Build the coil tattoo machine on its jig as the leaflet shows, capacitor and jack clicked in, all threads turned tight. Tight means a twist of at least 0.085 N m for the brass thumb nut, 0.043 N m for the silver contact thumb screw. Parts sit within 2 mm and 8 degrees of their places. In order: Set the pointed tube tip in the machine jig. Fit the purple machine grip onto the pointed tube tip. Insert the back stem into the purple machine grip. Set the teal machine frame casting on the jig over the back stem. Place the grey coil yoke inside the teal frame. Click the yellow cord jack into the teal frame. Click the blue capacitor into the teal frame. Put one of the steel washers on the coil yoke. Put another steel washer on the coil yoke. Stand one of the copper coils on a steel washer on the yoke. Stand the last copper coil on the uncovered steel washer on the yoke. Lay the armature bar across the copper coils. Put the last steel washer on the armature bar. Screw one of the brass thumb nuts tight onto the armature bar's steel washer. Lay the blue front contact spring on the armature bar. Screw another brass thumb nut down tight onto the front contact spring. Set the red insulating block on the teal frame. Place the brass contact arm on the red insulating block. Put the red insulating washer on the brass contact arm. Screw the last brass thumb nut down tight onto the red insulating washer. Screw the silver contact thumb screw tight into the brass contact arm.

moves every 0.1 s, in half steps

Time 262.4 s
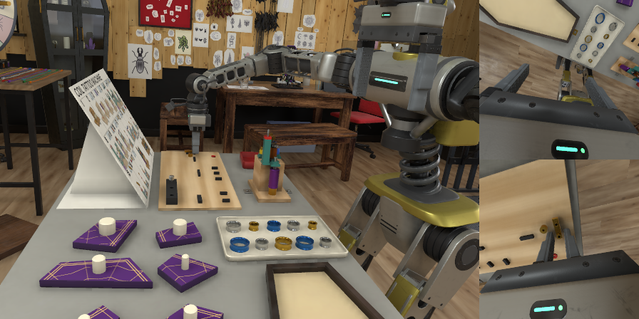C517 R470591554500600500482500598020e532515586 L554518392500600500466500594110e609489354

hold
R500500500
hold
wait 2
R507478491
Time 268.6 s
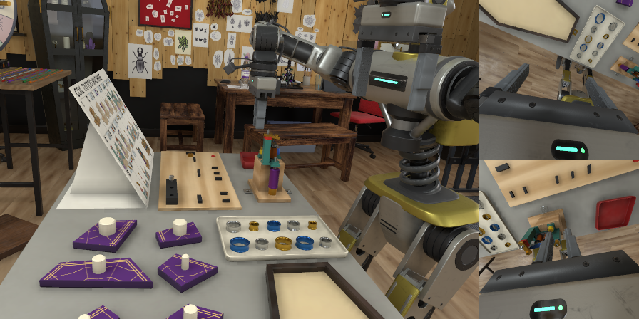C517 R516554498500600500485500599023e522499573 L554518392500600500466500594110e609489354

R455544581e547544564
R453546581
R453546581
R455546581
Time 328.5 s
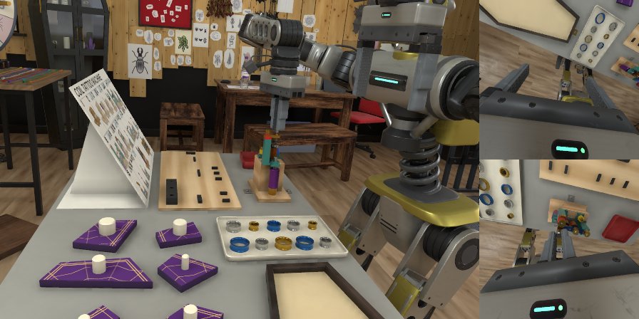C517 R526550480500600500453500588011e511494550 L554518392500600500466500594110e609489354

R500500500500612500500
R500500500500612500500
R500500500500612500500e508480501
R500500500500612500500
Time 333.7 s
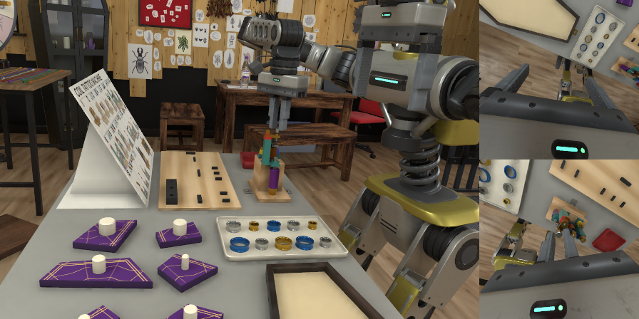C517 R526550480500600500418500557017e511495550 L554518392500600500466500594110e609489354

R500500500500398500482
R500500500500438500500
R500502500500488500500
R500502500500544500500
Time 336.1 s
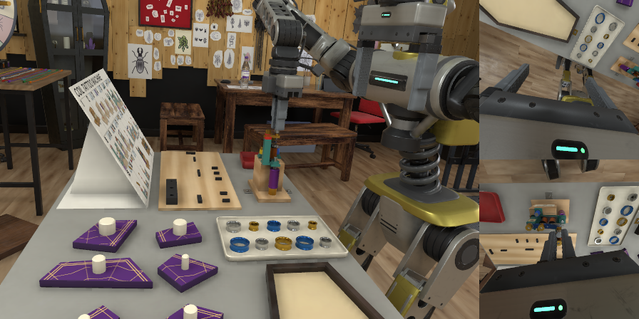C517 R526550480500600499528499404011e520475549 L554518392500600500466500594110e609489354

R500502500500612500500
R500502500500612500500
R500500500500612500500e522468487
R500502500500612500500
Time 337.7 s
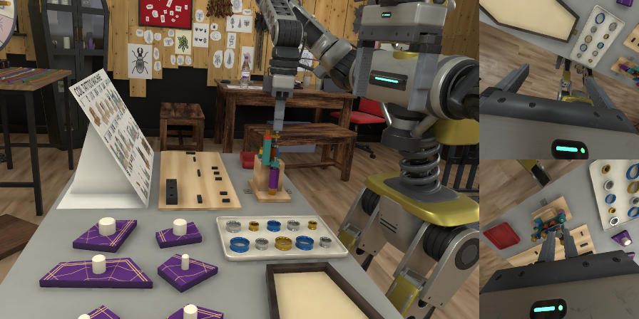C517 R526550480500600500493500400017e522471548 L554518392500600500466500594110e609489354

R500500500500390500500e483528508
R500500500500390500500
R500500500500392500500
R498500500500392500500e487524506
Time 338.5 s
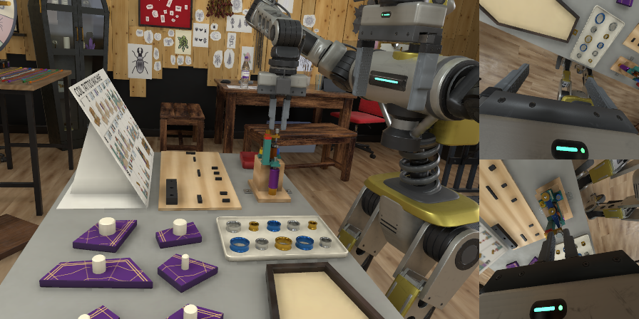C517 R526550480500600500600500509017e516483551 L554518392500600500466500594110e609489354

R502500500500390500500
R500502500500392500500e490520501
R500502500500392500500
R500500500500390500500
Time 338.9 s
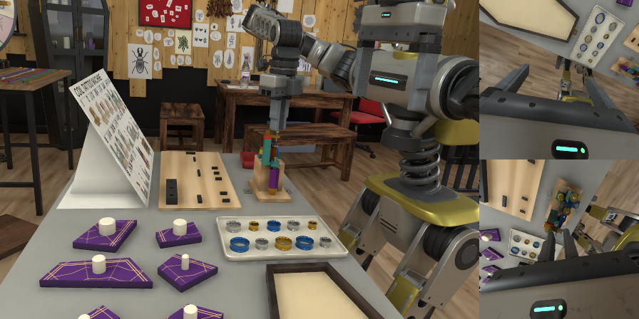C517 R526550480500600500562500579017e514487550 L554518392500600500466500594110e609489354

R500500500500390500500e492518501
R500500500500390500500
R500500500500390500500
R498500500500392500500e494516501
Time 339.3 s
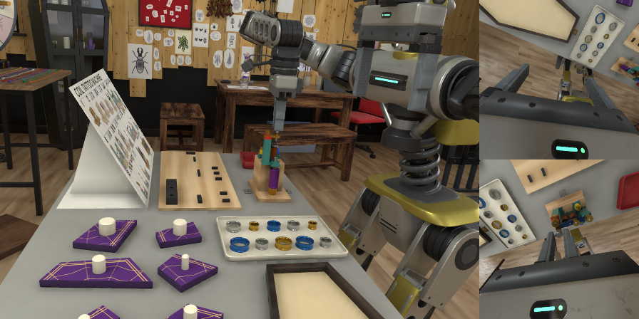C517 R526550480500600500495500600017e512492550 L554518392500600500466500594110e609489354

R500500500500392500500
R500500500500390500500
R500500500500390500500e494516503
R500500500500390500500
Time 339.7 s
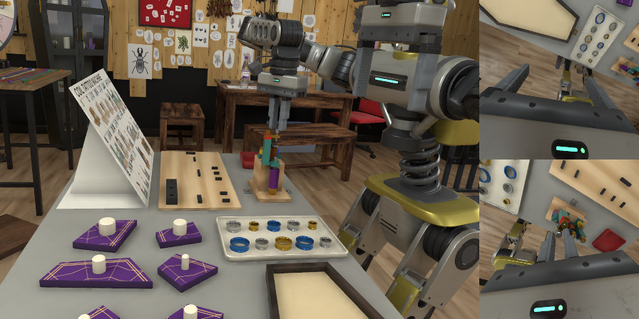C517 R526550480500600500418500557017e511495550 L554518392500600500466500594110e609489354

R500500500500398500483
R500500500500438500500
R500500500500488500500
R500500500500546500500e504486501
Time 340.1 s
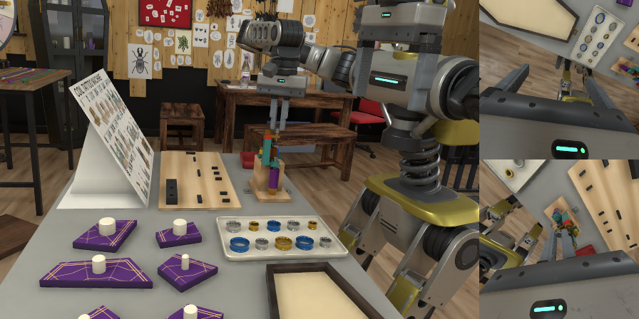C517 R526550480500600500404500529011e510498550 L554518392500600500466500594110e609489354

R500500500500590500500
R500500500500608500500
R500500500500610500500e506480501
R500500500500612500500
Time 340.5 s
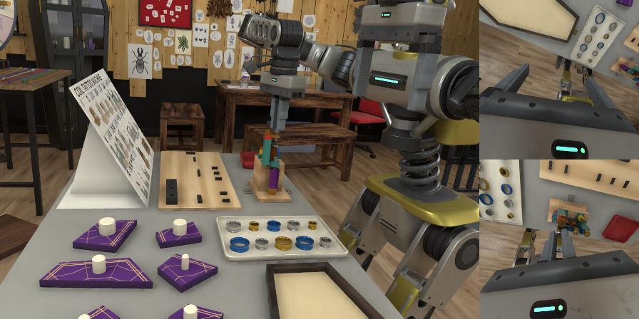C517 R526550480500600500453500588011e511494550 L554518392500600500466500594110e609489354

R500500500500612500500
R500500500500612500500e508480501
R500500500500612500500
R500500500500612500500
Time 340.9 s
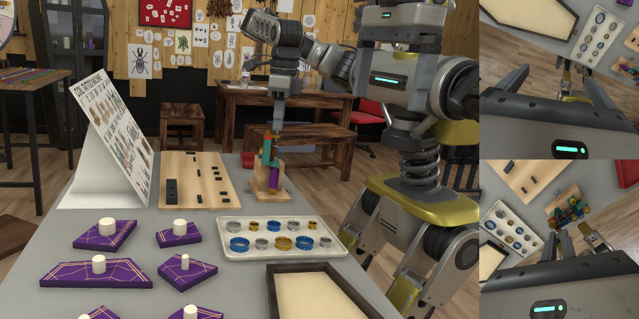C517 R526550480500600500534500594011e513490551 L554518392500600500466500594110e609489354

R500500500500612500500e508480501
R500500500500614500500
R500500500500612500500e510476501
R500500500500612500500
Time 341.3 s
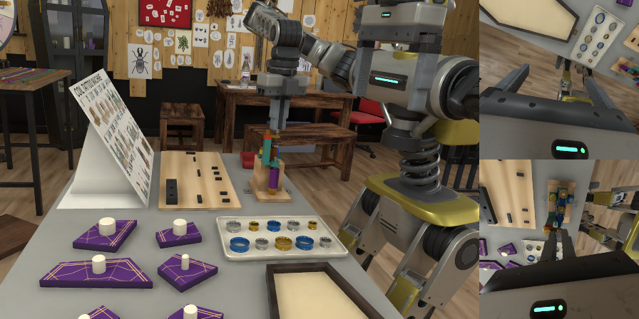C517 R526550480500600500588500547011e514486551 L554518392500600500466500594110e609489354

R500500500500612500500
R500500500500612500500e514476498
R500500500500612500500
R500500500500612500500
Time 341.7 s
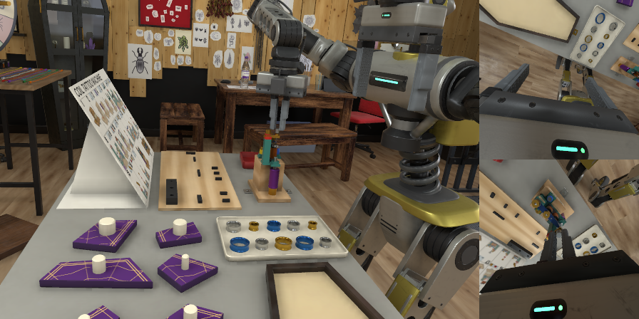C517 R526550480500600500590500457011e517481550 L554518392500600500466500594110e609489354

R500500500500612498500e514474496
R500500500500612500500
R500500500500612500500
R500500500500612500500e517472494
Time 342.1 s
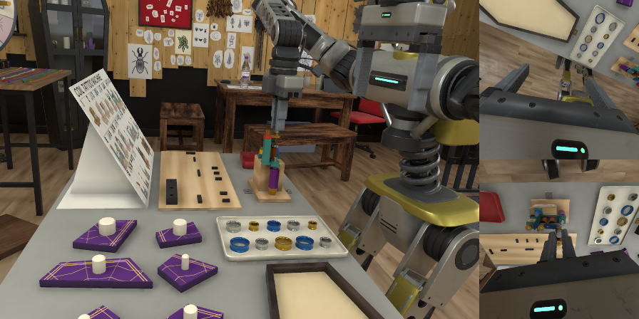C517 R526550480500600499529499404011e520475549 L554518392500600500466500594110e609489354

R500500500500612500500
R500500500500612500500
R500500500500612498500e523466489
R500500500500612498500
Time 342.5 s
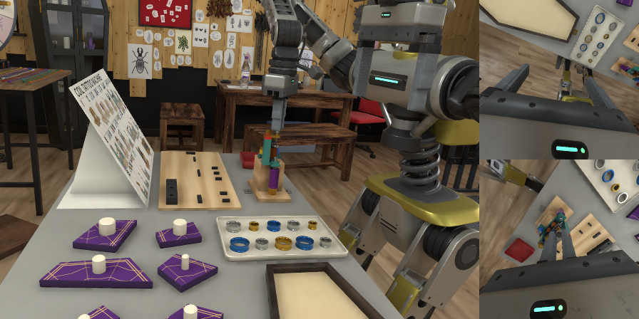C517 R526550480500600499448500415011e524469547 L554518392500600500466500594110e609489354

R500500500500604500500
R500500500500566500500
R500500500500524500500
hold
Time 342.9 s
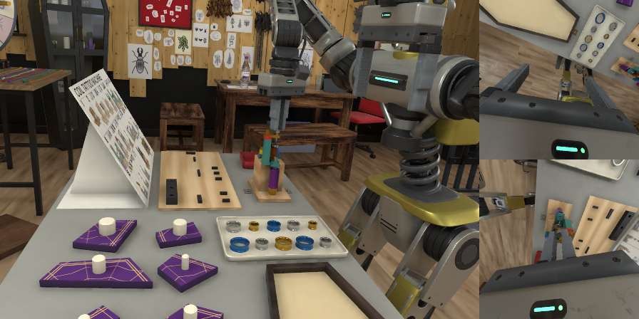C517 R526551480500600499419499441011e528464545 L554518392500600500466500594110e609489354

hold
R500500500500484500510
R500500500500464500506
R500500500500432500500
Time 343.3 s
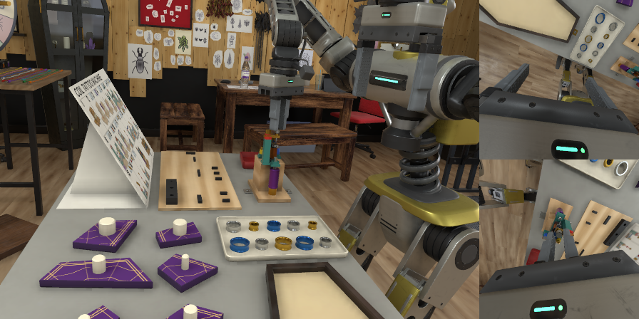C517 R526550480500600500431499427017e527465546 L554518392500600500466500594110e609489354

R500500500500406500500
R500500500500394500500
R500500500500390500500e483528508
R500500500500390500500
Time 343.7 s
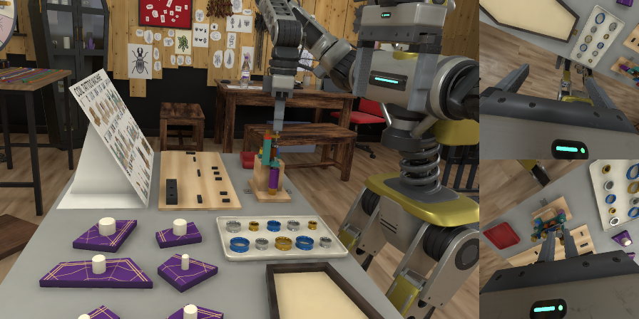C517 R526551480500600500504500400017e522472548 L554518392500600500466500594110e609489354

R500500500500392500500
R500500500498392500500
R500500500498390500500e487522506
R500500500500390502500
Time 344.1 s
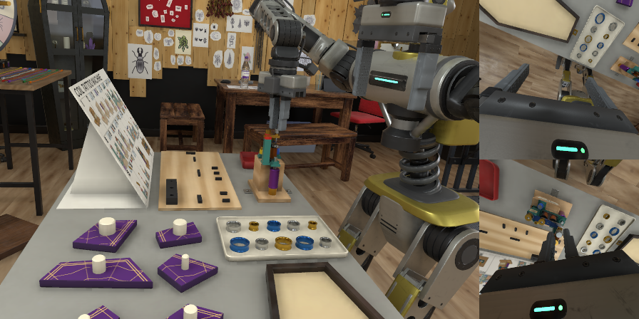C517 R526550480500600499575499434017e518478550 L554518392500600500466500594110e609489354

R500500500500390502500
R500500500500390500500
R500500500500390500500e490520503
R500500500500392500500
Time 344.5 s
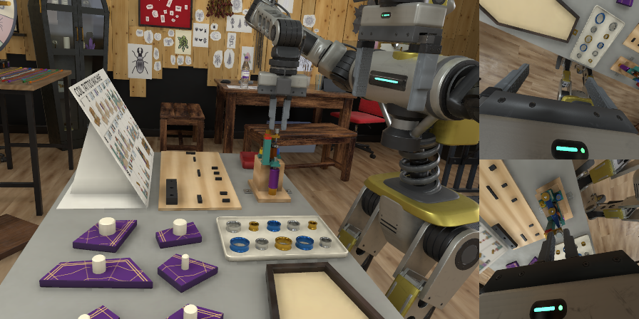C517 R526550480500600500600500509017e516483550 L554518392500600500466500594110e609489354

R500500500500392500500
R500500500500390500500e490520501
R500500500500390500500
R500500500500390500500
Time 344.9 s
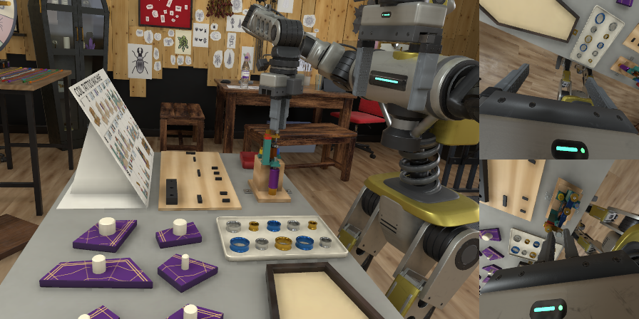C517 R526550480500600500562500579017e514488551 L554518392500600500466500594110e609489354

R500500500500390500500e492518499
R500500500500390500500
R500500500500392500500
R500502500500392500500e494518501
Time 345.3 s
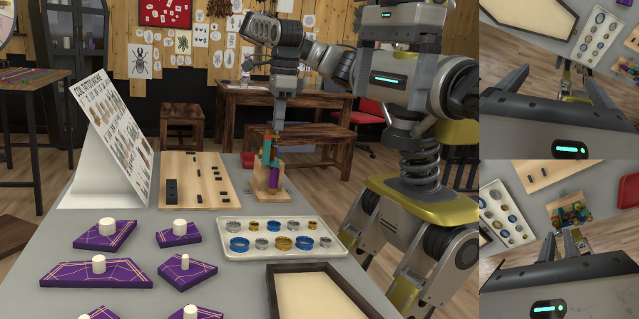C517 R526550480500600500485500599017e512492550 L554518392500600500466500594110e609489354

R500500500500390500500
R500500500500390500500e496514499
R500500500500390500500
R500500500500390500500
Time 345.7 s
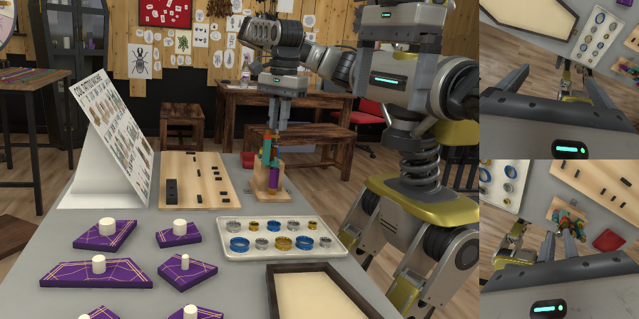C517 R526550480500600500418500557017e511496550 L554518392500600500466500594110e609489354

R500500500500398500500e496512499
R500500500500436500500
R500500500
hold
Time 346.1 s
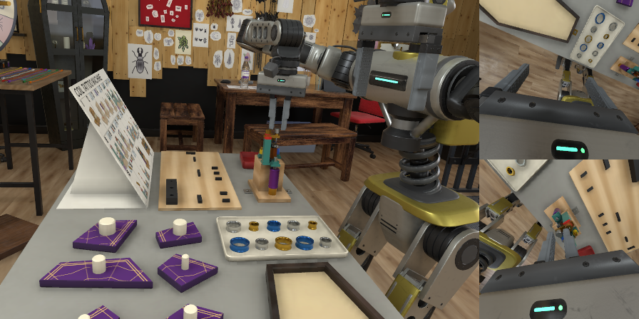C517 R526550480500600500402500521017e510497550 L554518392500600500466500594110e609489354

R500500500500500500493
hold
hold
R500500500500500500495
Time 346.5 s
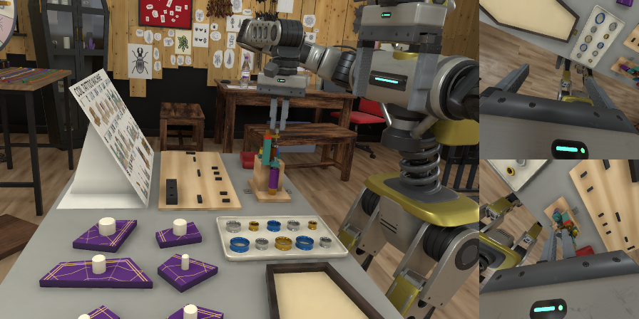C517 R526550480500600500402500521012e510497550 L554518392500600500466500594110e609489354

hold
hold
R500500500500508500500
R500500500500546500500
R500500500500588500500
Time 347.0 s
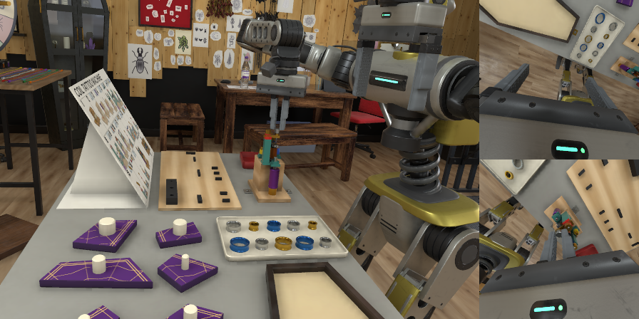C517 R526550480500600500404500527012e510497550 L554518392500600500466500594110e609489354

R500500500500606500500e506482499
R500500500502610500500
R500500500500610500500
R500500500500610500500e508478503
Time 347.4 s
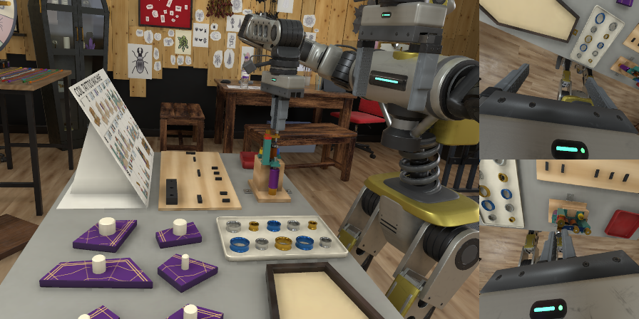C517 R526550480500600501451499587012e511494550 L554518392500600500466500594110e609489354

R500500500500610500500
R500500500500612500500
R500500500500612500500
R500500500500610500500e508478501
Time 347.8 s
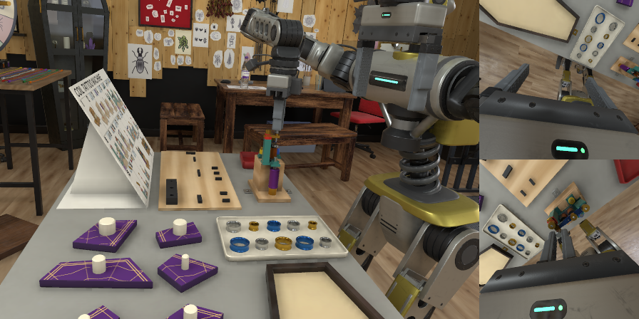C517 R526550480500600500540500592012e513490551 L554518392500600500466500594110e609489354

R500500500500610500500
R500500500500610500500
R500500500500612500500e510478499
R500500500500612500500
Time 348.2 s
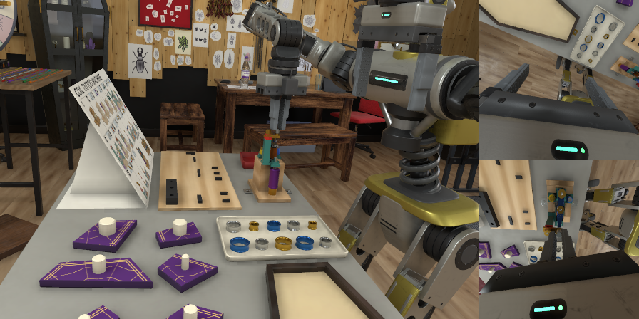C517 R526550480500600500595500533012e515485551 L554518392500600500466500594110e609489354

R500500500500610500500
R500500500500610500500e514474498
R500500500500610500500
R500500500500610500500
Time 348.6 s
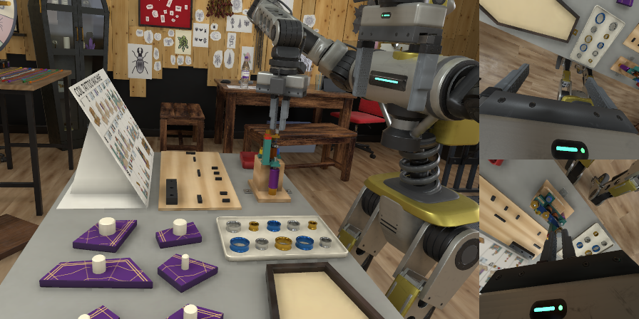C517 R526550480500600500588500453012e517480550 L554518392500600500466500594110e609489354

R500500500500610498500e514474496
R500500500500612498500
R500500500502612500500
R500500500502610500500
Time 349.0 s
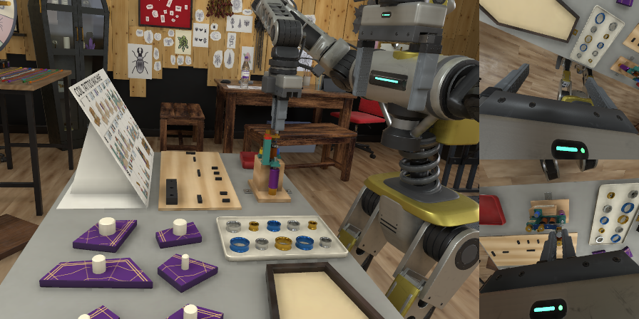C517 R526550480500600500525500403012e520475549 L554518392500600500466500594110e609489354

R500500500500610500500e521468491
R500500500500604500500
R500500500500566500500
R500500500500524500500
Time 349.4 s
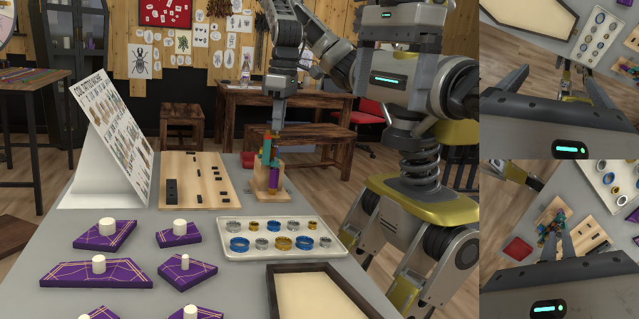C517 R526550480500600500458500409012e524469547 L554518392500600500466500594110e609489354

hold
hold
R500500500500500500510
R500500500500500500506
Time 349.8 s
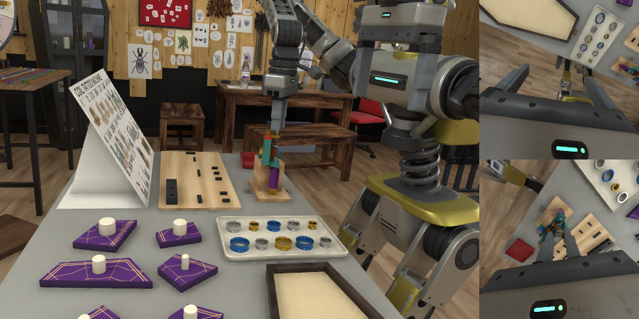C517 R526550480500600500457500410021e524469547 L554518392500600500466500594110e609489354

hold
hold
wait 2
R500500500500500500493
hold
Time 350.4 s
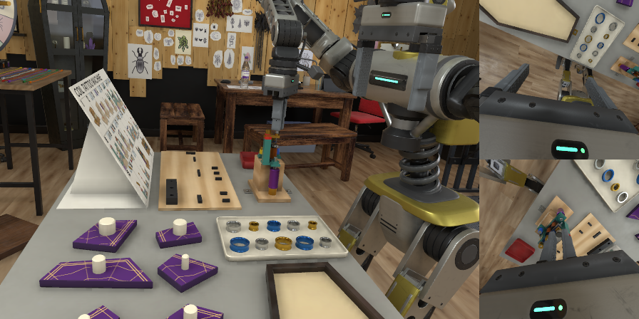C517 R526550480500600500457500410012e524469547 L554518392500600500466500594110e609489354

R500500500500500500495
hold
R500500500500516500500
R500500500500542500500
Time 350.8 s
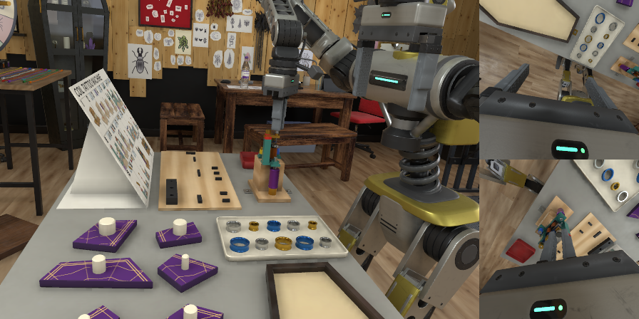C517 R526550480500600500456499410012e524469547 L554518392500600500466500594110e609489354

R500500500500546500500
R500500500500526500500
hold
hold
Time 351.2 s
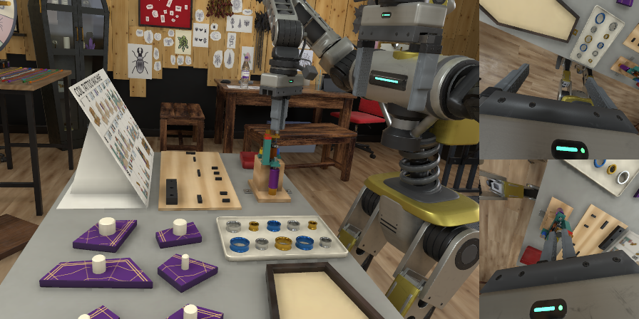C517 R526550480500600500435499424012e525467547 L554518392500600500466500594110e609489354

R500500500500500500510
R500500500500500500506
hold
hold
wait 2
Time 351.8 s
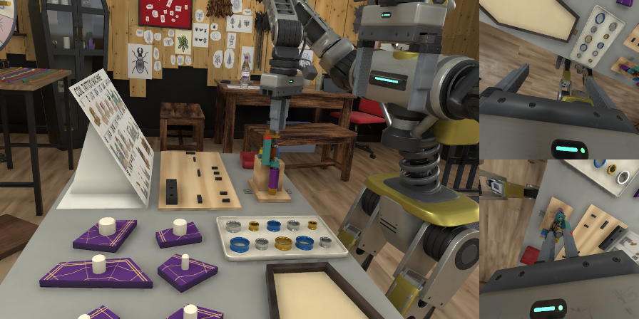C517 R526550480500600500435499424018e525467547 L554518392500600500466500594110e609489354

R500500500500500500482
hold
hold
hold
R500500500500516500500
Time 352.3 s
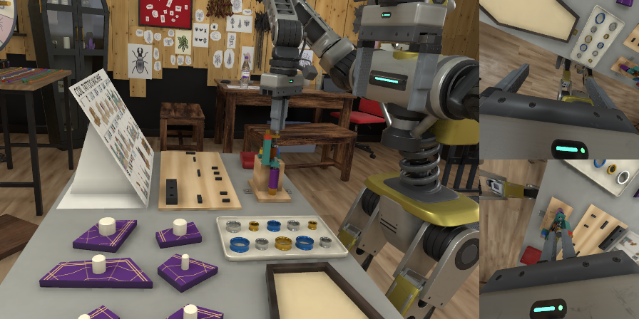C517 R526550480500600500435499424011e525467547 L554518392500600500466500594110e609489354

R500500500500544500500
R500500500500548500500
R500500500500526500500
hold
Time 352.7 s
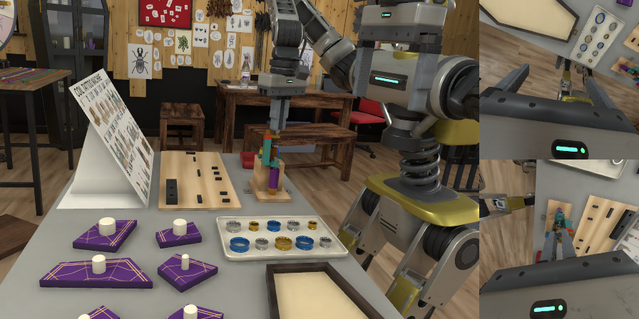C517 R526550480499600500418499443011e527465546 L554518392500600500466500594110e609489354

hold
R500500500500500500510
R500500500500500500506
hold
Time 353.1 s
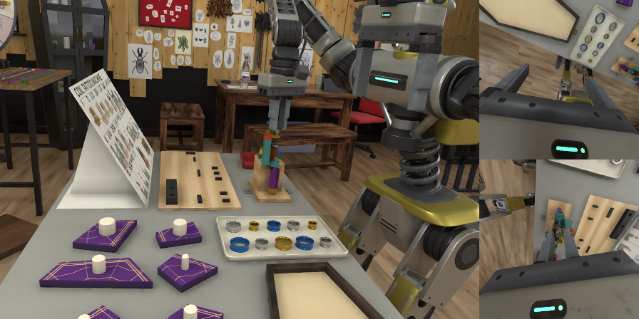C517 R526550480500600500418499443017e527465546 L554518392500600500466500594110e609489354

hold
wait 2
R500492500500484500500
R500486500500468500500
R500486502500450500500e497508510
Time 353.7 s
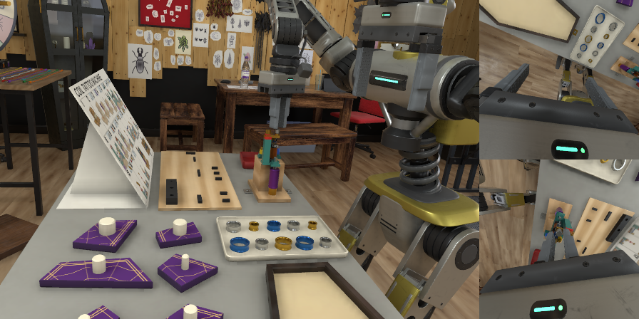C517 R526549480500600499425499434017e527466547 L554518392500600500466500594110e609489354

R500488502500436500500
R500490502500430500500
R499494504500430500500
R499496506500430500500
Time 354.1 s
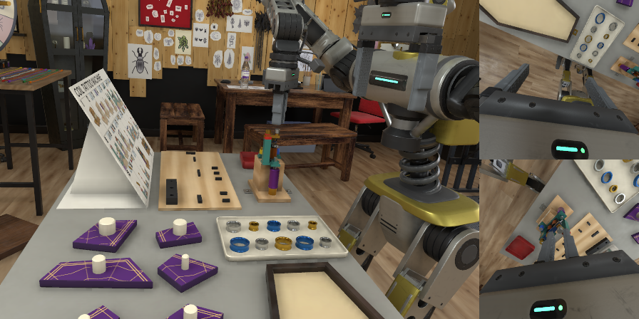C517 R526547481500600500465500406017e524470550 L554518392500600500466500594110e609489354

R499496506500430500500
R499496506500428500500
R499498506500428500500e493516511
R499500508500430500500
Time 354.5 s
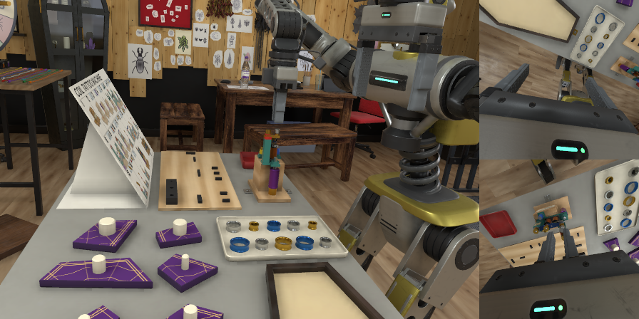C517 R526546482500600500518500402017e522474552 L554518392500600500466500594110e609489354

R499500508500430500500
R499500508500430500500
R499502508500430500500
R499502506500430500500e493514509
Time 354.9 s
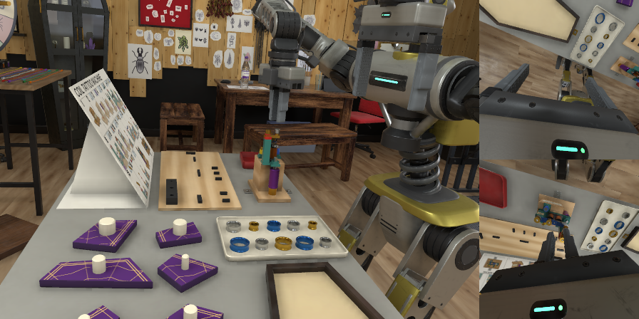C517 R526546484500600500565500424017e520479555 L554518392500600500466500594110e609489354

R501504506500430500500
R501504504498428500500
R499506504500428500500
R499508504500430500500
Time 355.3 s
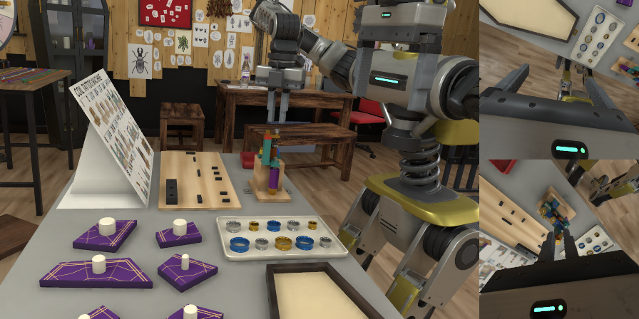C517 R526547485500600500592499461017e518482556 L554518392500600500466500594110e609489354

R501510504500432500500e494514503
R500508502500440500500e496508503
R500506500500452500500
R500504500500474500500
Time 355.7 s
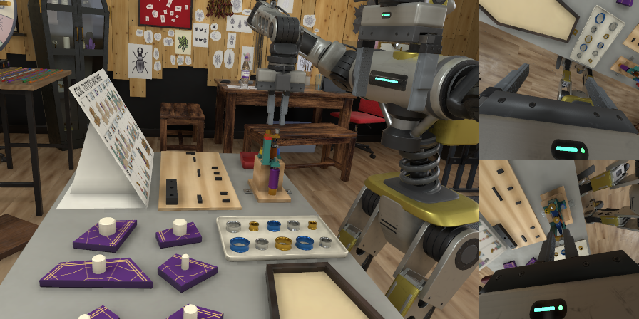C517 R526549485501600500600499507017e517485556 L554518392500600500466500594110e609489354

R500502500500492500500
hold
hold
R500514500
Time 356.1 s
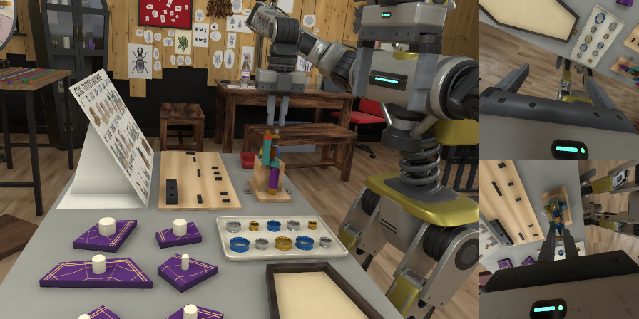C517 R526549485500600500599500515017e517485556 L554518392500600500466500594110e609489354

R500530500
R500538500
R500538500
R500536500
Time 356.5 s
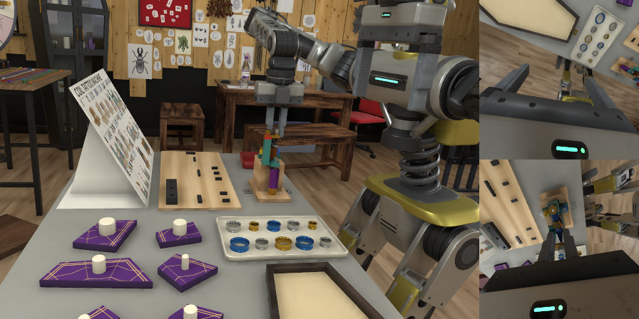C517 R526557485501600500599499514017e515488555 L554518392500600500466500594110e609489354

R500532500
R500520500
hold
R500500500
